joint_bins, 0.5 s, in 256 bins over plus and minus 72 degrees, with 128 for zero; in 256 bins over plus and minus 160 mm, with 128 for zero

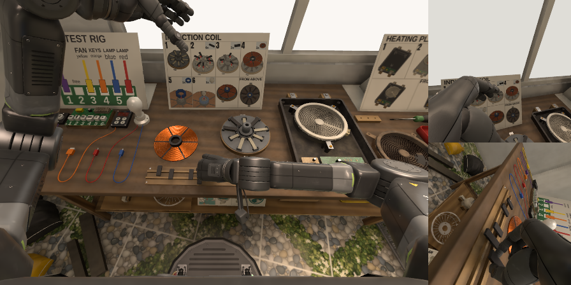R joints 54 34 -85 125 24 -58 1, 358 9 40, 49 -4 -87, 8 100 0, 3, tips 15 34 124, 16 59 125, 7 44 70, -9 40 62, -21 39 56. L joints 68 29 -26 113 61 -86 71, 492 60 421, 9 -73 -68, -99 1 -14, 96, tips 15 12 123, 21 -106 124, 4 -106 125, -13 -107 122, -28 -104 102. Torso joints 304. Base. Head 0 52. Camera 83 0 585, 59 0 -81, 0 -100 0

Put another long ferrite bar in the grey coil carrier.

131 129 142 130 128 103 148 0 128 128 128 128 128 128 128 128 125 127 129 126 128 128 126 128 128 128 128 128 128 128 255 128 128 128 128 128 128 128 128 128 128 128 128 128 128 128 128 128 128 128 128 128
